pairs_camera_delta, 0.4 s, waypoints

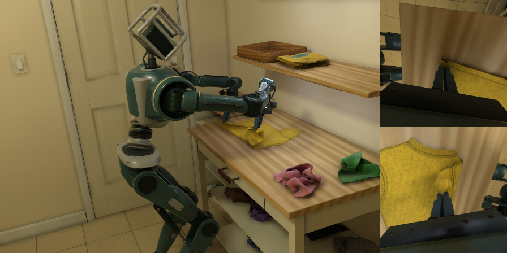R 323 4 1911, -18 96 22, -77 0 -64, 4. L 190 -34 2140, -23 95 21, 91 14 39, 4. Base. Camera 1524, -9 -94 -33

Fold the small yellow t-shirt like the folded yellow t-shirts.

R: position x=+17 y=+19 z=+13 rotation rx=+0.5 ry=-6.7 rz=+0.2 grip=-1 | L: position x=+7 y=+7 z=+6 rotation rx=-0.7 ry=-0.9 rz=+2.6 grip=-1
